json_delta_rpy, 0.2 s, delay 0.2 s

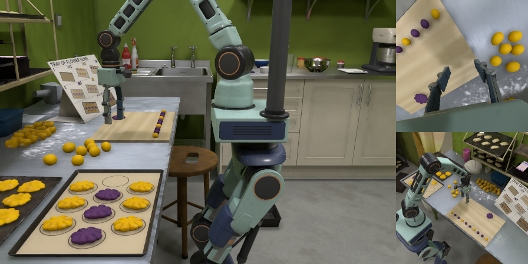R 464 -115 89, 0 1 -100, 34 94 1, 72. Base. Camera 168 1157 419, -1 -96 -29, -100 1 1

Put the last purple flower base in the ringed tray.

{"arm": {"position": {"x": 7.8, "y": -48.8, "z": 0.2}, "rotation": {"roll": 0.0, "pitch": -0.2, "yaw": -0.4}}}
